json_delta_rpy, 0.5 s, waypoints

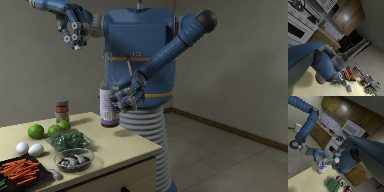R 736 -174 394, 10 30 -95, 27 91 31, 21, tips 26 52 197, 37 98 199, 7 100 199, -22 95 194. L 781 -31 172, 70 -68 -21, -70 -72 -2, 68, tips 28 -25 198, 37 -118 199, 7 -120 200, -22 -119 194. Camera 1937 238 489, -96 -11 -25, -11 99 0

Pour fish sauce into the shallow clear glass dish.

{"right": {"position": {"x": 27.3, "y": 109.4, "z": 0.2}, "rotation": {"roll": -3.0, "pitch": 1.2, "yaw": 14.2}, "grip": 0.04, "thumb": {"thumb_x": 2.5, "thumb_y": 26.8, "thumb_z": -8.9}, "index": {"index_x": -0.8, "index_y": -18.4, "index_z": -6.0}, "middle": {"middle_x": 0.8, "middle_y": -10.4, "middle_z": -4.1}}, "left": {"position": {"x": -7.8, "y": -3.3, "z": -45.1}, "rotation": {"roll": -2.0, "pitch": -0.1, "yaw": -0.8}, "grip": 0.35, "thumb": {"thumb_x": 1.8, "thumb_y": -35.0, "thumb_z": -6.1}, "index": {"index_x": -0.4, "index_y": 19.3, "index_z": -3.9}, "middle": {"middle_x": 0.7, "middle_y": 11.2, "middle_z": -2.8}, "ring": {"ring_x": 0.4, "ring_y": 3.2, "ring_z": -0.4}}}
